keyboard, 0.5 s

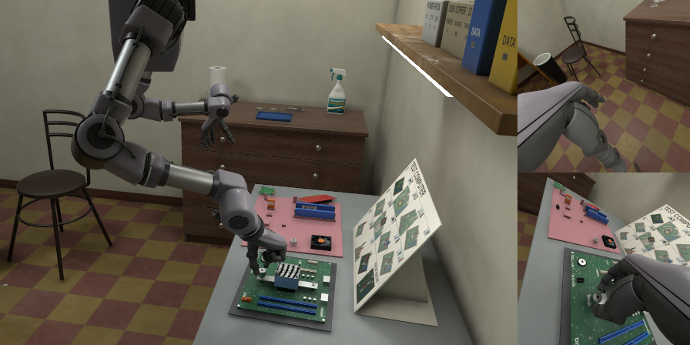R 38 650 964, 0 100 -1, 73 1 68, 13, tips 15 27 125, 22 66 125, 5 43 74, -11 40 66, -27 38 59. L -121 574 1712, 38 92 7, 76 -27 -59, 96, tips 15 12 123, 26 -105 124, 5 -106 125, -16 -106 122, -40 -102 103. Base. Camera 713, 2 38 93, 100 -4 0

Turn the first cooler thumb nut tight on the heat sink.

R> d1 f6 w3 q59 x1
